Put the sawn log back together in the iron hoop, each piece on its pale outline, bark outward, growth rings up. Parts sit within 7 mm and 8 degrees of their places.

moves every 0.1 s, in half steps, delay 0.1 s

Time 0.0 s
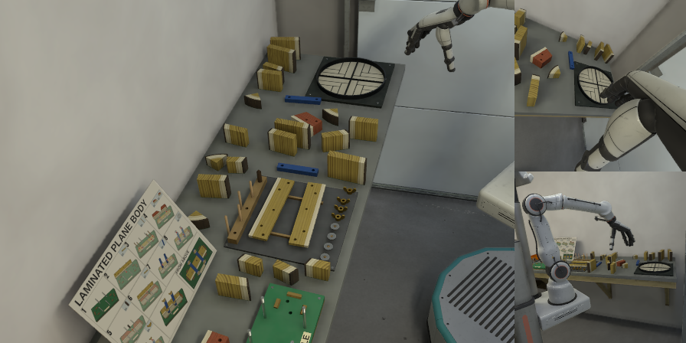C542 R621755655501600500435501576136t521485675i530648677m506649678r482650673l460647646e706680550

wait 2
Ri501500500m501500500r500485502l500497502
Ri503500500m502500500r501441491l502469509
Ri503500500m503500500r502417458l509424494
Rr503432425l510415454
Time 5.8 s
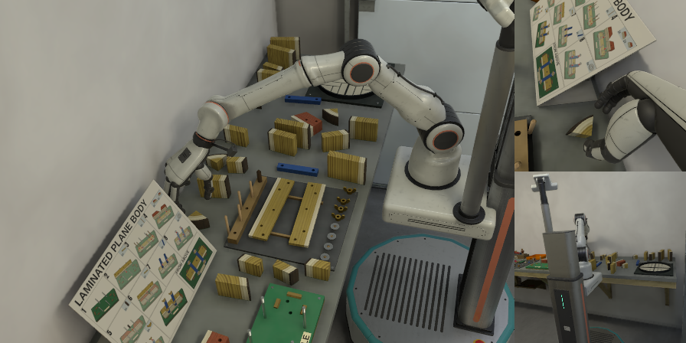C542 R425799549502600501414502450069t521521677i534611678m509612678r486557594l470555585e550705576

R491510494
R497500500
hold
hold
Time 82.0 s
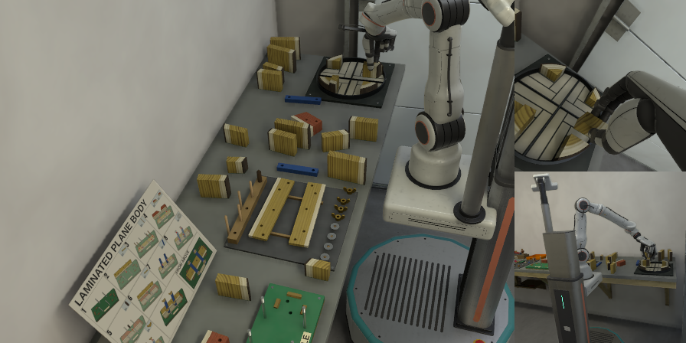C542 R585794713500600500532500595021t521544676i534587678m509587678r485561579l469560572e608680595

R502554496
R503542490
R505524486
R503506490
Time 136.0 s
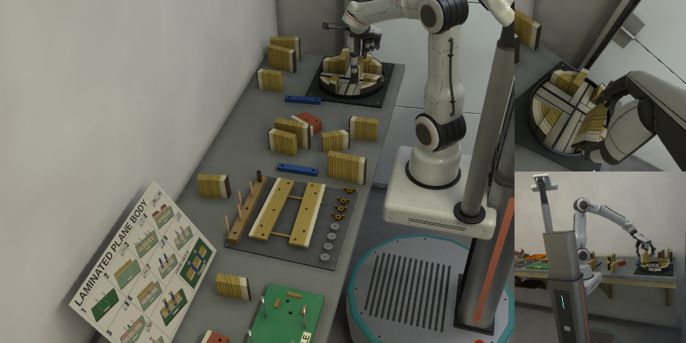C542 R571789708501600499532500595086t522513677i534621678m509621678r485561579l469560572e607679593

R502554499
R502554496t499514499
R503544493
R505530489
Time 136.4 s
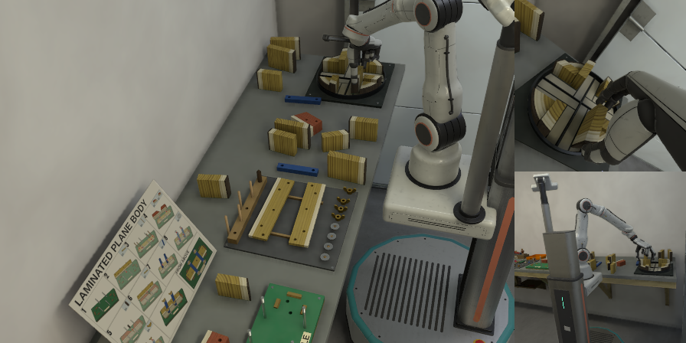C542 R571801708501600499532500595086t522513677i534621678m509621678r485561579l469560572e605680597

R506516488
R504506492
hold
hold
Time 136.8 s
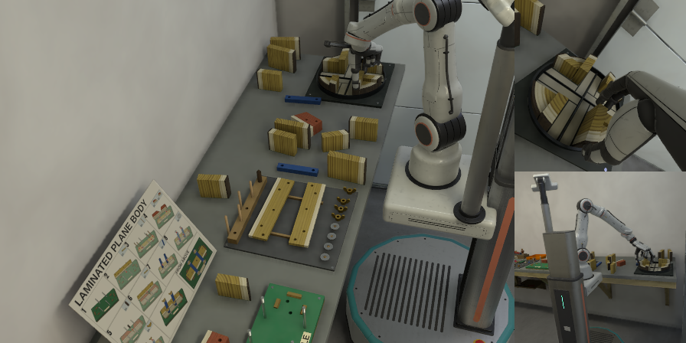C542 R572803706501600500532500595086t521513677i534621678m509621678r485561579l469560572e605680597

Rt500507500i500496500m500496500
R502500499t501500500i500500501m500499500
Rt500499500i500501500m500501500
Rt500499500i500502500m500502500
Rt500498500i500502500m500503500
Rt500498500i500503500m500503500
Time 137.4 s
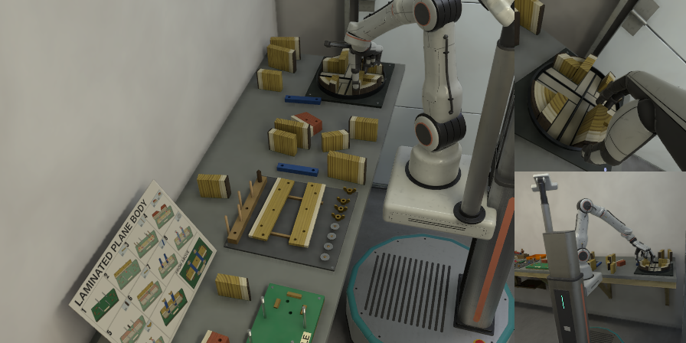C542 R572803706501600500532500595091t521511677i534624678m509623678r485561579l469560572e605680597

Rt500493500i500505500m500505500r500500504l501497503
Rt500494500r500498505l500498504
Rt500496500r500497510l501497508
Rl501499505
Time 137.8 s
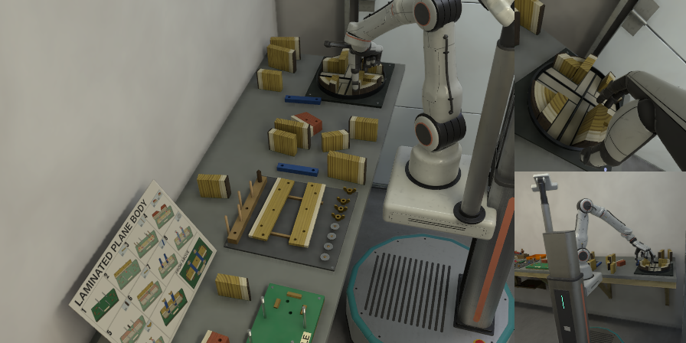C542 R572803706501600500532500595102t521505677i534628678m509628678r485558586l469557577e605680597

Rr500500505
Rr500500503l501500502
Rr500500503l500500502
R499496498l500500502
R499492498r500500502l501500502
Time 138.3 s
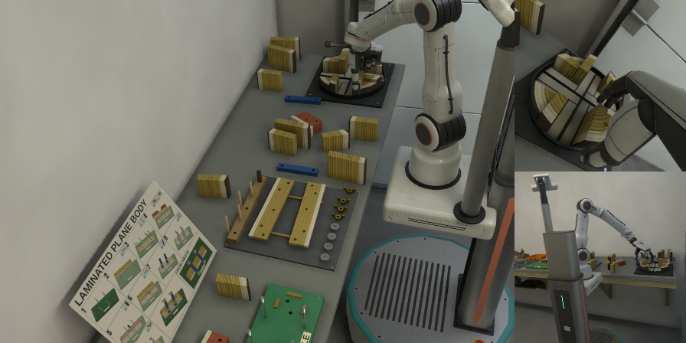C542 R572803706501600500532500595102t521504677i534628678m509628678r486558592l469556582e605680597

R502484499
R502474499
R500462500l500499501
R499460498
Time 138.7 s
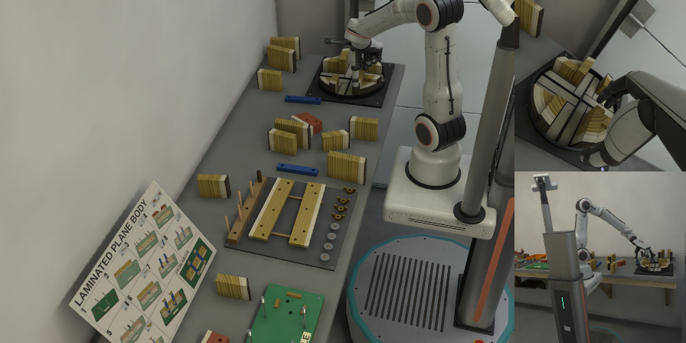C542 R572799706501600500532500595102t521504677i534628678m509628678r486558594l470556584e606680596

R500468497
R502480499
hold
R500498500
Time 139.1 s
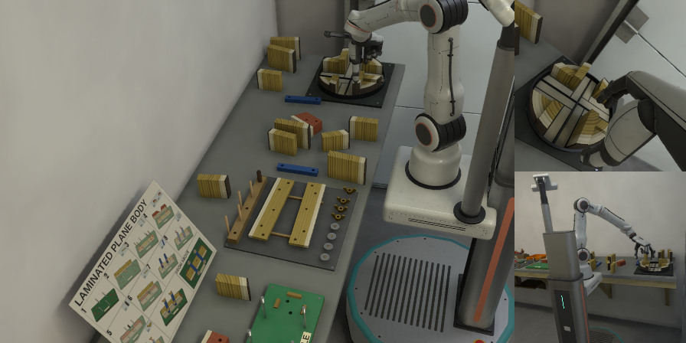C542 R572793706501600500532500595102t521504677i534628678m509628678r486557594l469555584e607679593

hold
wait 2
R491488491500496500500t500503500i500499500m500497500
R479476478500490500500t500508500i500493500m500492500
R461472457500482500500t500512500i500490500m500488500
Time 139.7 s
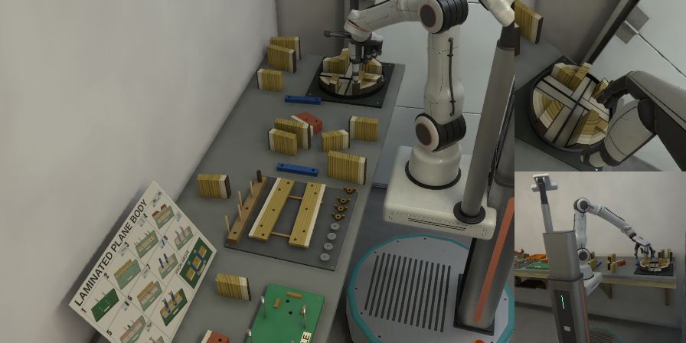C542 R571792705501600500530500595099t521506677i534628678m509626678r486557594l469555584e608679590

R444478437500472500500t500511500i500490500m500488500
R432486423500466500500t500510500i500490500m500488500
R427492417498462501500t500510500i500489500m500488500
R429498413497460502500t500509500i500488500m500488500
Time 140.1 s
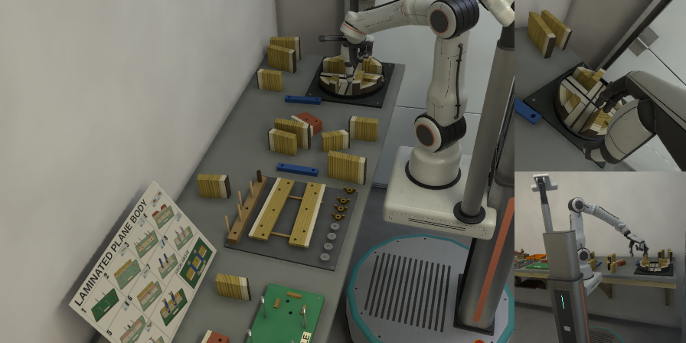C542 R558787691502600501509499600071t522520677i534614678m509610678r486557594l469555584e614678580

R433500415497462502500t500509500i500487500m500488500
R434502412498462501500t500509500i500487500m500494500
R435502411498460501500t500510500i500493500m500495500
R440502410497460502500t500501499i500498499m500497499l501500500
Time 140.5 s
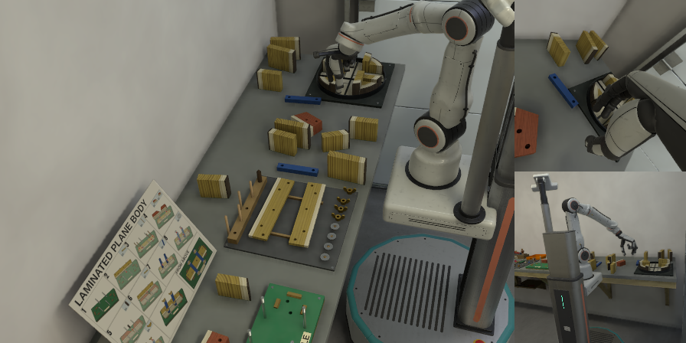C542 R544787673502600502480499598044t522532677i534597679m509598678r486557594l469555584e621679573

R443502411497462502500t500505499i499496499m500495499r500500498l501501498
R441504409497462502500t500503500i500499500m500499500r500499500l501500500
R444504409496462501500t500503500i500498500m500499500r500500499
R447502407496460501500t500499500i500501500m500501500r500500501
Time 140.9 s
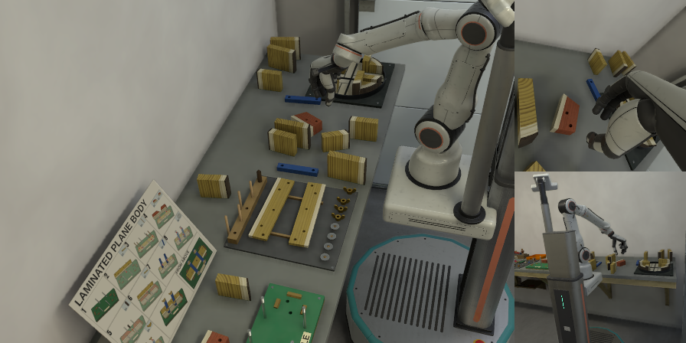C542 R532788653502600502453499589036t522537676i534595678m509594678r486557593l470555584e628680571

R447502407495460504500t499501500m500501500
R450502408495462504500
R452504406496460501500
R452502406496462501500
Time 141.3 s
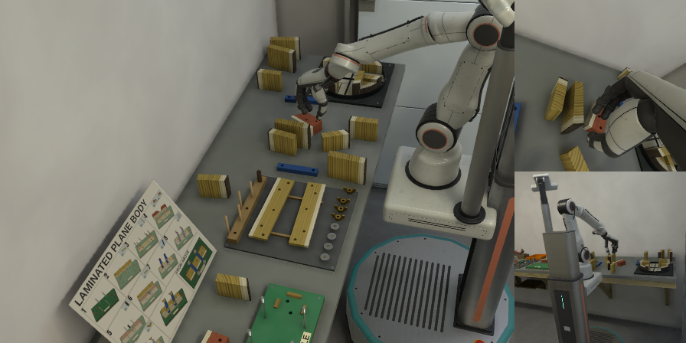C542 R521788633501600502430500571036t521538676i533595678m509595678r486557594l470555584e632681572

R454502405497462502500
R455502404497460502500
R458502405496460501500
R457502403496460501500
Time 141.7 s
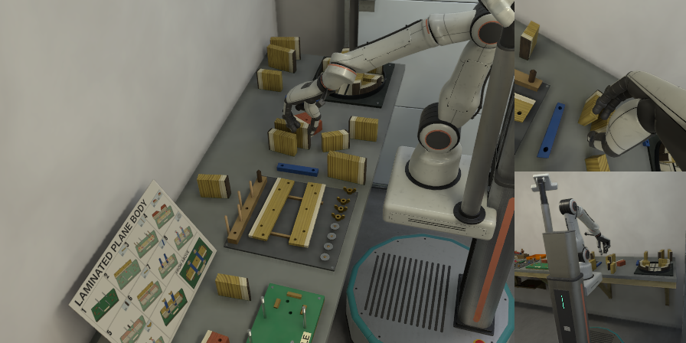C542 R512789613501600502412500548035t521538676i533595678m509595678r486557594l470555584e633680576

R457502403496462501500
R460502403494462502500
R458502402495462504500
R461502402497462502500
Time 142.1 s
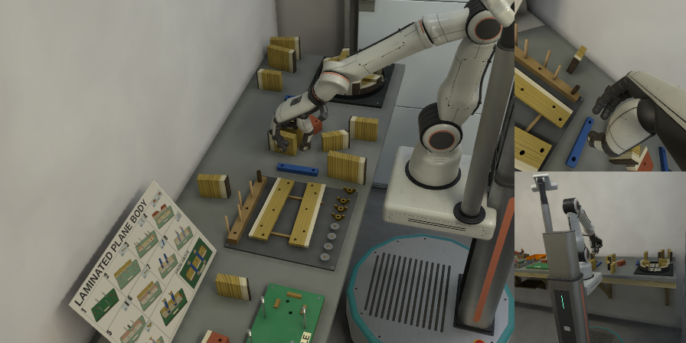C542 R504789595501600502403501525035t521538676i533595678m509595678r486557594l470555584e629680578

R461502402496460501500
R462502404496462501500
R463502401496462501500
R463502401496460501500
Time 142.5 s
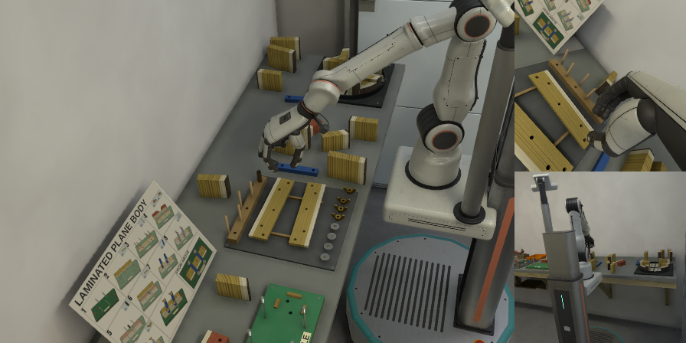C542 R495790571501600502400501493035t521538676i533595678m509595678r486557594l470555584e618678581

R462500404496462501500
R463500401496462501500
R464500403496462501500
R464502403496462501500
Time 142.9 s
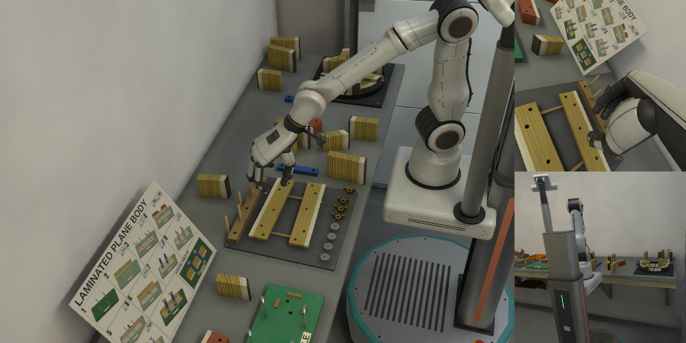C542 R488790553501600502405502468035t521538676i533595678m509595678r486557594l470555584e609678580

R462502404496462501500
R462500404496462501500
R461500402494462502500
R460500403494462502500
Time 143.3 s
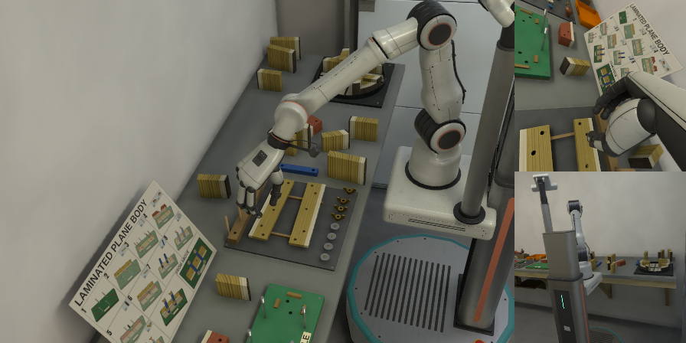C542 R479790529501600502421502439035t521538676i533595678m509595678r486557594l470555584e590681575

R459500406497462502500
R459500406497462502500
R460500403496460501500
R459502406496462501500
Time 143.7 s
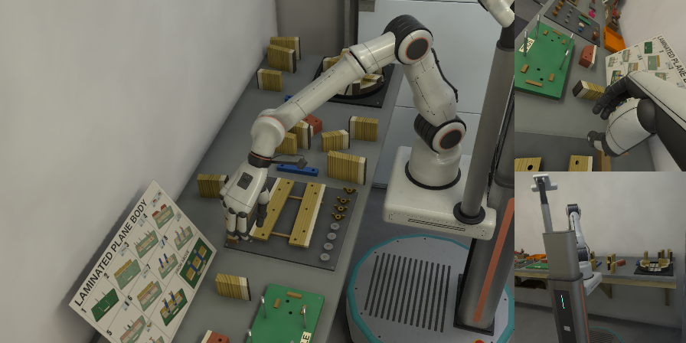C542 R470791508500600502441502419035t521538676i533595678m509595678r486557594l470555584e574688567

R457506407496462501500
R459508413497464500500
R461512422497468500500
R472514444497478502500
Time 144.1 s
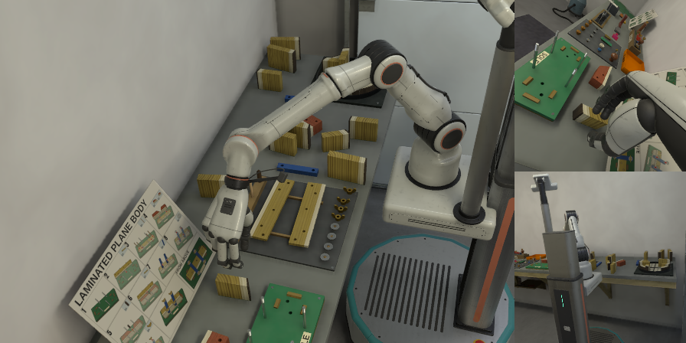C542 R463792491501600502463502407035t521538676i533595678m509595678r486557594l470555584e562698560

R483516466497486502500
R492508486
hold
hold
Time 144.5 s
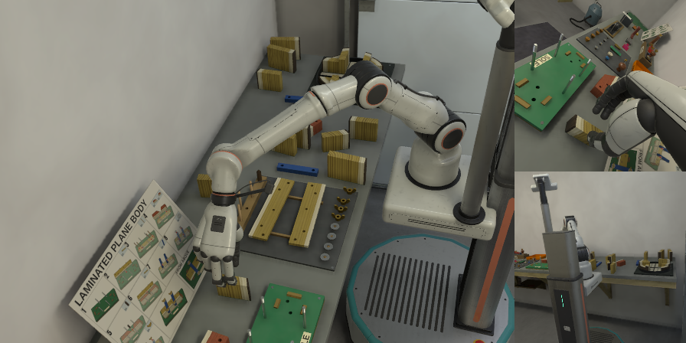C542 R458795482500600501475501403035t521538676i533595678m509595678r486557594l470555584e554706555

hold
hold
hold
R502498503
hold
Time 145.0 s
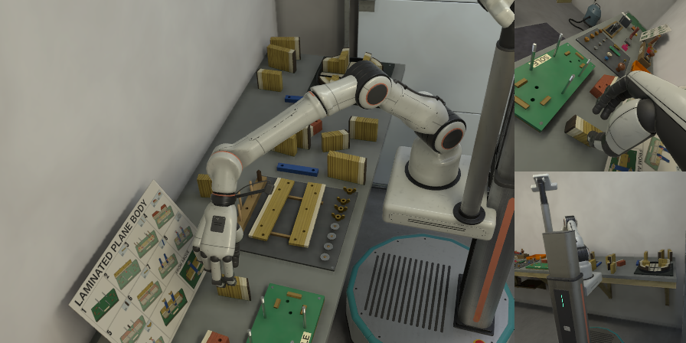C542 R458795482500600500475500403035t521538676i533595678m509595678r486557594l470555584e554706555

hold
hold
R504508502
R504520502
R504534502
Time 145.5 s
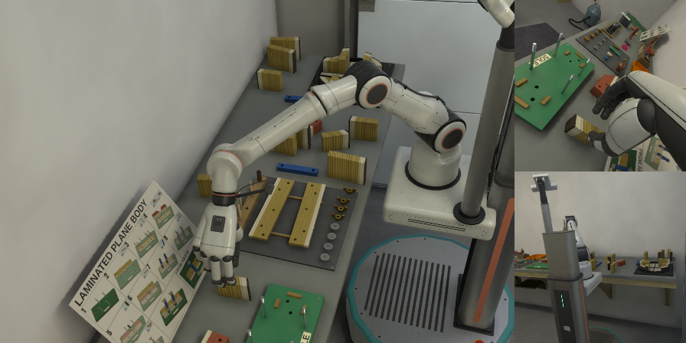C542 R458797482500600500475500403035t521538676i533595678m509595678r486557594l470555584e554706555

R503538500
R504532502
R502522503
R501510502
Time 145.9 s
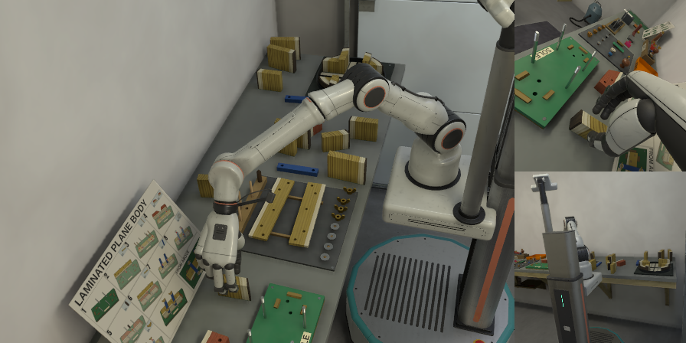C542 R458804482500600501475501403035t521538676i533595678m509595678r486557594l470555584e552708555

R503502500
hold
hold
Rt500502500i500498500m500498500
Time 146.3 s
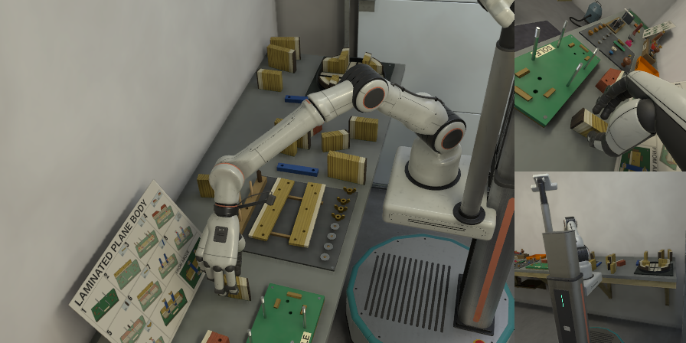C542 R458805482500600500475500403035t521538676i533595678m509595678r486557594l470555584e552708554

Rt500507500i500492500m500492500
Rt500511500i500489500m500489500
Rt501500500i500499500m501500500
Rt501503499i500501499m500501499r500500499l500500499
Rt501508497i499499498m500498498r500500496l500500497
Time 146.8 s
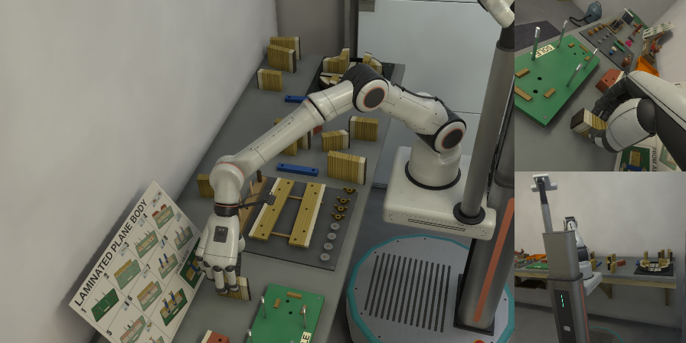C542 R458805482500600500475500403025t521543677i534589678m509589678r486557594l470555584e552708554

R503494500t501514497i499493499m499493498l501501496
R503478500i499493499r500500496l501501496
R504458505t500511497r500500496l501501496
R509432519500506500500i499493498m500494498r500500496
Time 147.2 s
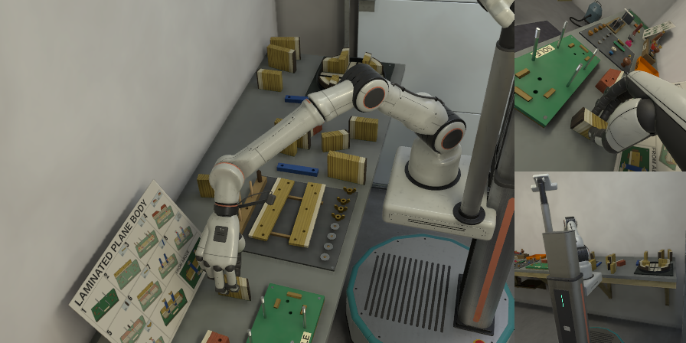C542 R458803482500600500475500403021t522546676i533589678m509588678r486557589l470556580e553707555

R514416537500514500500r500501496l501501497
R525420561500524500500t501511497r500501496l500501497
R534438584500532500500
R540458597500536500500r500501496l500501497
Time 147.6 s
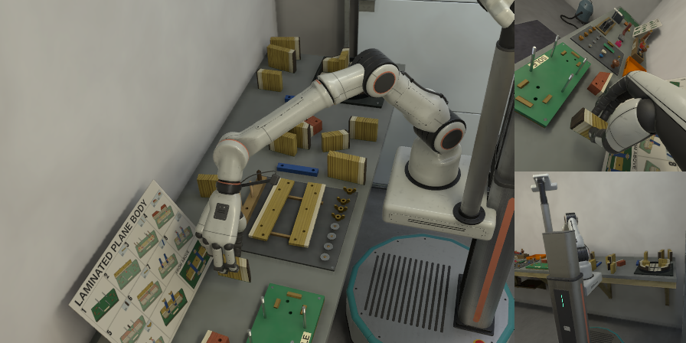C542 R461789490500600500465500406021t521546676i533588678m509588678r486558585l470557576e561698560

R541470601502538499500
R541482601502538499500
R540490602502538499500r499502498l500501499
R541494604502538499500
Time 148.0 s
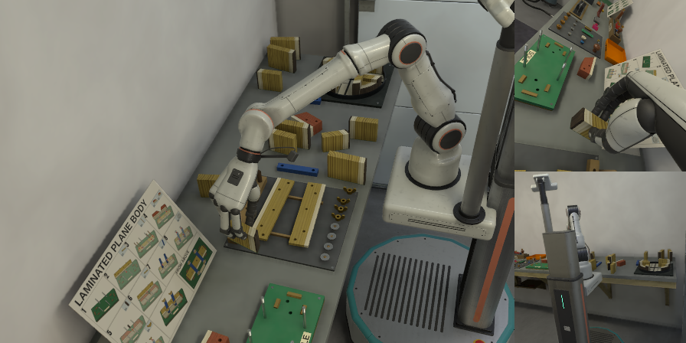C542 R470782514499600499437499422021t521546676i533588678m509588678r486559581l469559573e583684572

R541494604503538498500
R541492604503538498500
R541492604503538498500
R541494604503538498500
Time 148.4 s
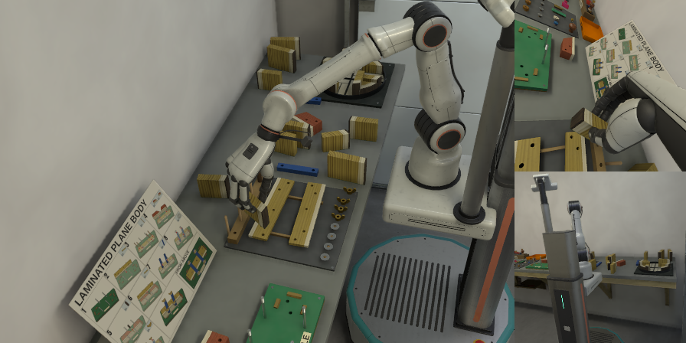C542 R478781536500600499417499444021t521546676i533588678m509588678r486560580l469559572e599679578

R541494604504538499500
R540494602504538499500
R541492604503538498500
R539492605503538498500
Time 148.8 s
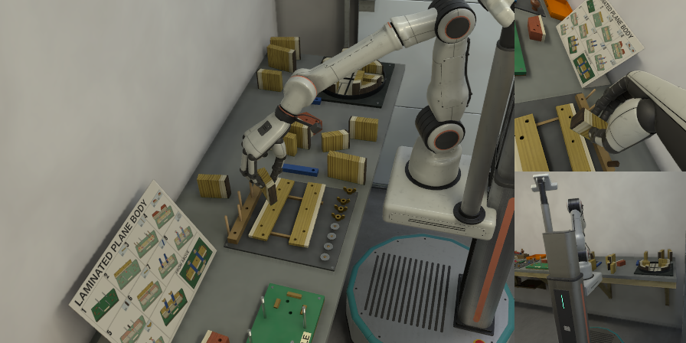C542 R486780558499600499405499470021t521546676i533588678m509588678r486560580l469559572e614678581

R539494605503538498500
R539494605503538498500
R539494605503540498500
R539494605504540499500
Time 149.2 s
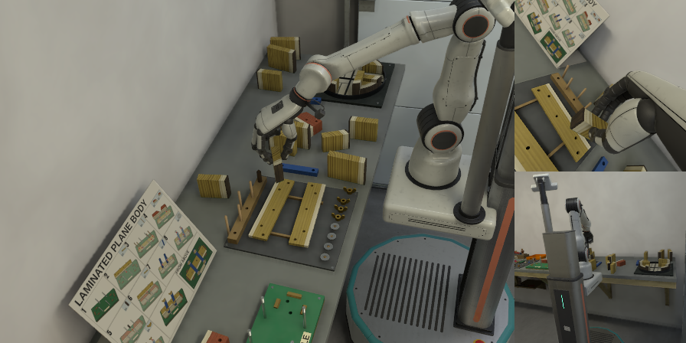C542 R494778580500600498400500498021t521546676i533588678m509588678r486560580l469559572e625679579

R539494605503538498500
R539492605503538498500
R539492605505540496500
R539494605505538496500
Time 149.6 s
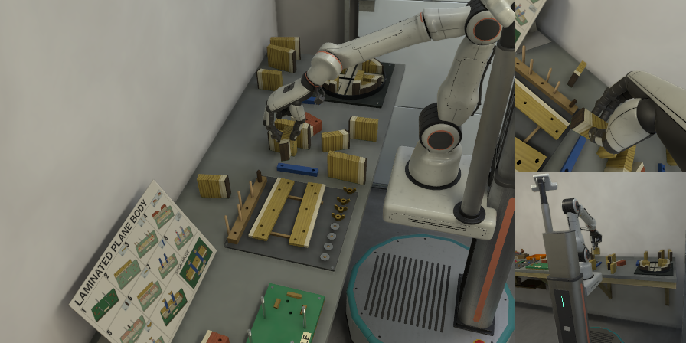C542 R502777602499600498404500527021t521546676i533588678m509588678r486560580l469559572e631680576

R540494607503538498500
R539494605503540498500
R538494603503540498500
R538492606503540498500
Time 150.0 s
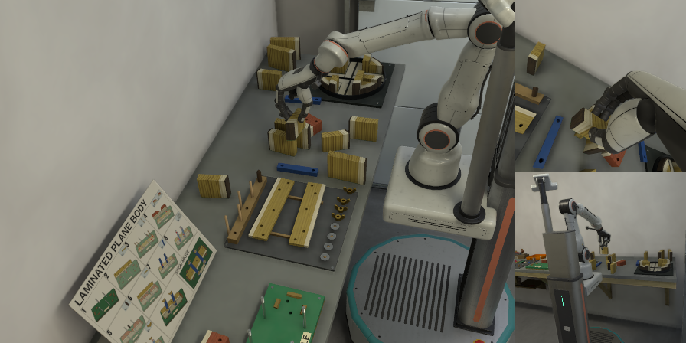C542 R510776624499600498416500554021t521546676i533588678m509588678r486560580l469559572e631680572

R539494605505538496500
R539494605505538496500
R539492605503540498500
R539494605503540498500
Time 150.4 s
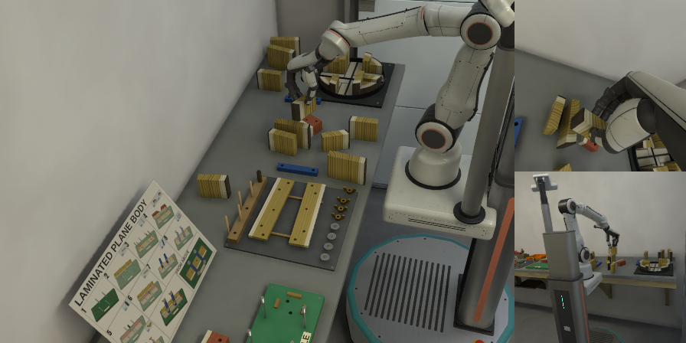C542 R518775647500600499435501576021t521546676i533588678m509588678r486560580l469559572e625679572

R539492605503538498500
R539494605503540498500
R539494605503540498500
R538494603503538498500
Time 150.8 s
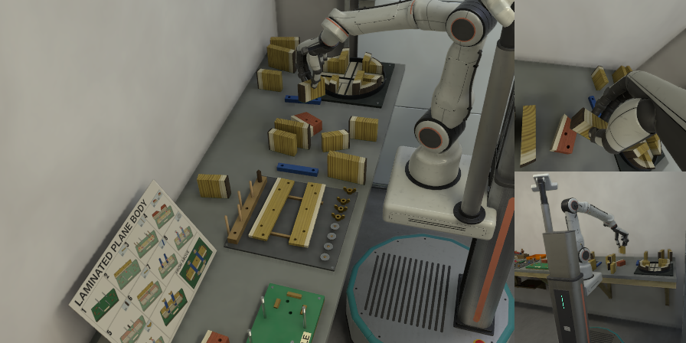C542 R525774666499600498456501590021t521546676i533588678m509588678r486560580l469559572e619679575

R539492605503540498500
R538492603503540498500
R538494603503538498500
R539496605503538498500
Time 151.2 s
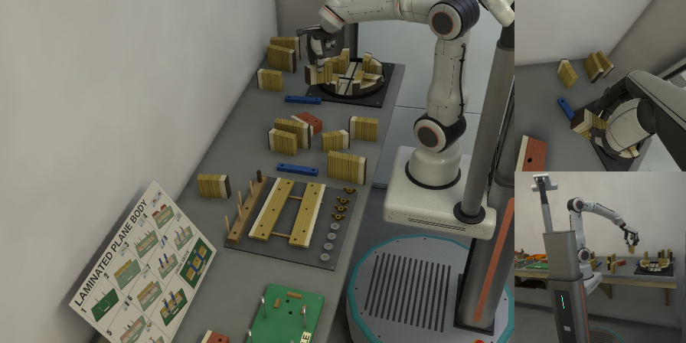C542 R534772691499600498487502599021t521546676i533588678m509588678r486560580l469559572e608679587

R539500605503540498500
R540508602503540498500
R538520601502538496500
R533538590502534496500
